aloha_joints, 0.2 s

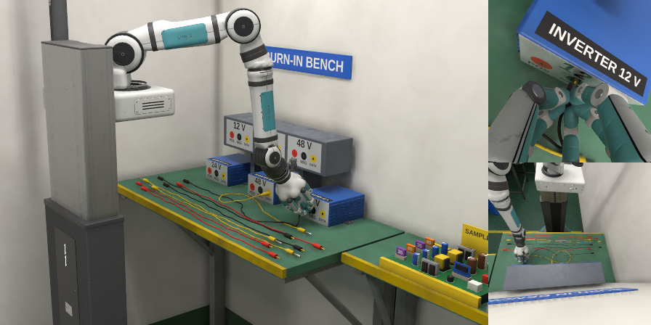R joints 35 71 103 -32 -33 113, 566 -263 54, 62 -7 -78, -35 -92 -19, 8, tips 0 -12 145, 10 -3 145, 6 9 145, -6 12 146, -13 -3 147. Torso joints 902. Base. Camera -894 -1759 752, 60 76 -25, 78 -62 1
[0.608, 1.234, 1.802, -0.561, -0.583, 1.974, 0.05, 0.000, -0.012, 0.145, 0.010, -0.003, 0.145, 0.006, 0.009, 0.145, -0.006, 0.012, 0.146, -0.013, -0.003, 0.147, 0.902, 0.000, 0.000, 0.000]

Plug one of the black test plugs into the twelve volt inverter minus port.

[0.600, 1.233, 1.784, -0.563, -0.576, 1.989, 0.00, 0.000, -0.010, 0.144, 0.007, -0.002, 0.143, 0.004, 0.006, 0.143, -0.004, 0.007, 0.143, -0.006, -0.002, 0.143, 0.902, 0.000, 0.000, 0.000]
